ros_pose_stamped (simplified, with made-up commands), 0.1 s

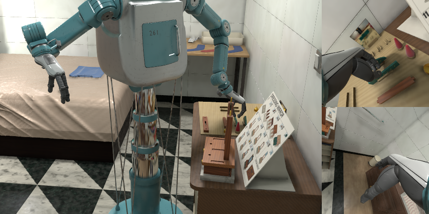R 189 -540 395, -1 1 -100, 100 -1 -1, 96, tips 15 -12 123, 21 106 124, 4 106 125. L 233 441 61, 1 1 -100, -71 -71 -1, 7, tips 16 -37 123, 23 -58 125, 7 -60 124. Base. Camera 1310 -1065 832, -69 62 -38, 66 75 1
right_pose: {position: {x: 0.1891, y: -0.5403, z: 0.3954}, orientation: {x: -0.710, y: -0.704, z: 0.000, w: 0.004}}
right_gripper: {position: 0.0960}
right_thumb: {thumb_x: 0.0150, thumb_y: -0.0120, thumb_z: 0.1231}
right_index: {index_x: 0.0212, index_y: 0.1057, index_z: 0.1242}
right_middle: {middle_x: 0.0040, middle_y: 0.1063, middle_z: 0.1253}
left_pose: {position: {x: 0.2326, y: 0.4405, z: 0.0615}, orientation: {x: -0.924, y: 0.383, z: -0.001, w: 0.005}}
left_gripper: {position: 0.0067}
left_thumb: {thumb_x: 0.0158, thumb_y: -0.0375, thumb_z: 0.1228}
left_index: {index_x: 0.0235, index_y: -0.0584, index_z: 0.1245}
left_middle: {middle_x: 0.0066, middle_y: -0.0600, middle_z: 0.1243}
base: {forward: 0.0000, left: 0.0000, turn_left: 0.000}

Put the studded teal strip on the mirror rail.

right_pose: {position: {x: 0.1893, y: -0.5402, z: 0.3951}, orientation: {x: -0.710, y: -0.704, z: 0.000, w: 0.004}}
right_index: {index_x: 0.0212, index_y: 0.1056, index_z: 0.1243}
left_pose: {position: {x: 0.2326, y: 0.4405, z: 0.0516}, orientation: {x: -0.924, y: 0.383, z: -0.001, w: 0.005}}
left_gripper: {position: 0.0143}
left_thumb: {thumb_x: 0.0152, thumb_y: -0.0320, thumb_z: 0.1238}
left_index: {index_x: 0.0236, index_y: -0.0617, index_z: 0.1252}
left_middle: {middle_x: 0.0065, middle_y: -0.0611, middle_z: 0.1248}
base: {forward: 0.0001, left: -0.0001, turn_left: 0.000}
